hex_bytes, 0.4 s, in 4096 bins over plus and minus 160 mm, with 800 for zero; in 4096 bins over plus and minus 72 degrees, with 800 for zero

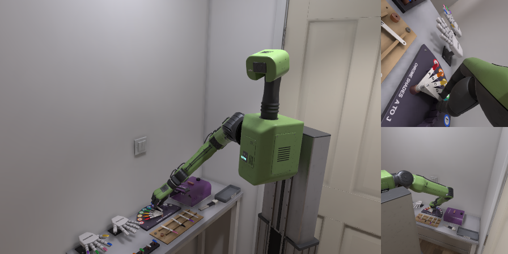R -161 846 1408, -33 91 24, -74 -8 -67, 0, tips 15 35 125, 16 57 125, 6 44 72, -10 40 63. Base. Camera 902, 1 26 96, 100 -3 0

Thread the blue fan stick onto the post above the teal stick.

80C7FF8277EC7F980AFEC800800800800800800800800800800800800800800800
